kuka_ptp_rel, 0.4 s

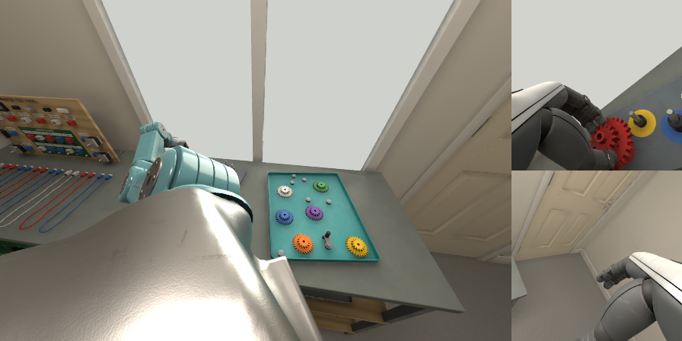R joints 120 26 -61 98 80 -114 66, 459 -111 506, 0 0 -100, 100 0 0, 96, tips 15 -12 123, 21 106 124, 4 106 125. L joints -35 39 92 58 53 -62 -19, -28 824 68, 0 -1 -100, -36 -93 1, 32, tips 15 -24 124, 24 -71 125, 6 -70 125. Torso joints 314. Base. Head 71 42. Camera 93 79 577, 24 71 -66, 95 -32 0

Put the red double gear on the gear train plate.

L: PTP_REL {A1 0.85, A2 -0.20, A3 -0.53, A4 -0.92, A5 -0.35, A6 1.55, A7 -0.31}
L: GRIP(16.3)
